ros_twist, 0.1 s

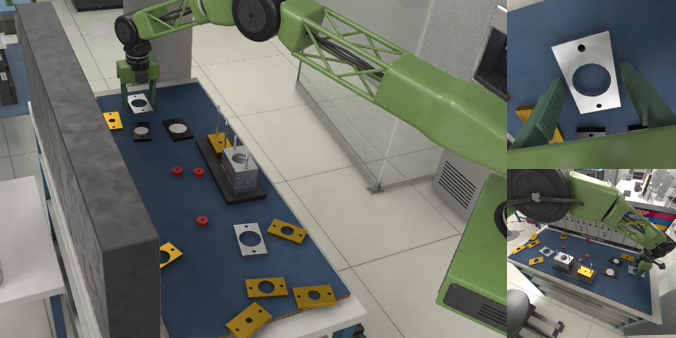R 1150 -147 19, 0 0 -100, -56 -83 0, 70. Base. Camera 191 1020 973, 34 -71 -62, -86 -50 9

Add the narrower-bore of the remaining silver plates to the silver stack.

twist: {linear: {x: 0.000, y: 0.000, z: 0.000}, angular: {x: 0.00, y: 0.00, z: 0.00}}
gripper: {position: 0.030}
cmd_vel: {linear: {x: 0.000, y: 0.000}, angular: {z: 0.00}}
